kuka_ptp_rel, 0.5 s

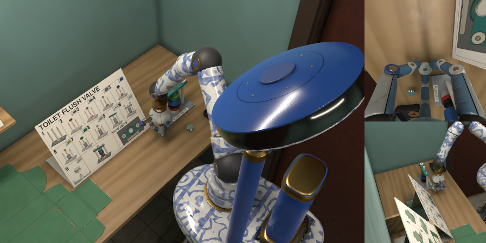R joints 40 46 25 108 -35 33 53, 478 -151 44, 0 0 -100, 71 -71 0, 21, tips 0 -19 146, 16 9 146, -16 9 146. Torso joints 582. Base. Camera -244 680 1472, 37 -50 -78, -80 -59 0

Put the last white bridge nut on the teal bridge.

PTP_REL {A1 13.98, A2 -2.42, A3 18.36, A4 -2.66, A5 -5.53, A6 14.30, A7 -50.39}
GRIP(6.4)
SET_thumb({thumb_x 0.0, thumb_y -3.2, thumb_z 1.6})
SET_index({index_x 3.1, index_y 1.6, index_z 2.2})
SET_middle({middle_x -3.2, middle_y 2.0, middle_z 2.2})
